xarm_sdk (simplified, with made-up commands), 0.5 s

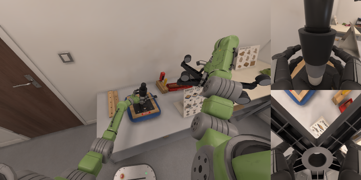R 583 -550 1122, 0 0 -100, 86 -51 0, 118, tips 17 -64 145, 18 70 144, -18 45 146, -18 -40 146. L 682 -136 912, 64 -74 -20, -76 -65 0, 82, tips 19 50 147, 18 -48 147, -18 -47 146, -18 47 147. Base. Camera 118 -13 1552, 70 -7 -71, -10 -100 0
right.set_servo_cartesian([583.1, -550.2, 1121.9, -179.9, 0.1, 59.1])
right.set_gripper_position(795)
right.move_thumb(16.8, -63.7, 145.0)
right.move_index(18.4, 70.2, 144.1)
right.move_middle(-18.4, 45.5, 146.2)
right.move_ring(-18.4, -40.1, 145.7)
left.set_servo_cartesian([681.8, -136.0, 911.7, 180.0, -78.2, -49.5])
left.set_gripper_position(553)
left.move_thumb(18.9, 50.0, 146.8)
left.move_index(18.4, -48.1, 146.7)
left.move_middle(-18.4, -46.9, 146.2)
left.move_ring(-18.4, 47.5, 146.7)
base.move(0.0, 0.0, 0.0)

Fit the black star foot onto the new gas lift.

right.set_servo_cartesian([594.0, -517.9, 1119.7, -180.3, 0.9, 59.6])
right.set_gripper_position(695)
right.move_thumb(19.6, -1.6, 137.1)
right.move_index(13.4, -5.8, 136.1)
right.move_middle(-21.4, -26.5, 104.2)
right.move_ring(-21.4, 27.9, 107.7)
left.set_servo_cartesian([662.9, -114.6, 916.7, 180.1, -78.3, -49.6])
left.set_gripper_position(567)
left.move_thumb(18.9, 49.9, 146.8)
left.move_index(18.4, -50.3, 146.5)
left.move_middle(-18.4, -49.5, 146.0)
left.move_ring(-18.4, 49.9, 146.6)
